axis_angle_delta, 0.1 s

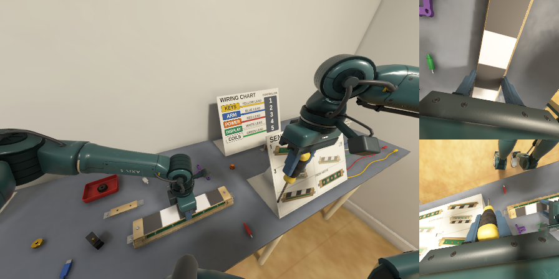R 330 -252 265, 1 1 -100, -23 97 1, 29. L 394 34 43, 6 3 -100, -96 -29 -7, 55. Base. Head -8 34. Camera 117 -12 518, 82 -11 -56, -14 -99 0

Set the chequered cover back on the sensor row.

right position: 0.0 0.0 0.0; gripper: 0.0
left position: 0.0 -0.2 -0.3; gripper: 4.5
base: 0.0 0.0 0.0
head: 0.0 -0.1
